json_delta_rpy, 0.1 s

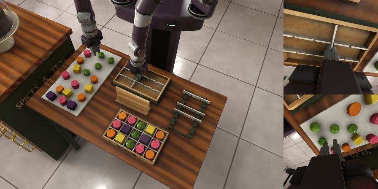R 255 -297 112, 0 0 -100, 87 -49 0, 16. L 310 -54 31, 1 0 -100, -26 -97 0, 3. Base. Camera 952 122 939, -51 -12 -85, -24 97 0

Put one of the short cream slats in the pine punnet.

{"left": {"position": {"x": 0.3, "y": 0.0, "z": -1.7}, "rotation": {"roll": 0.1, "pitch": -0.1, "yaw": 0.0}, "grip": 0.00}}
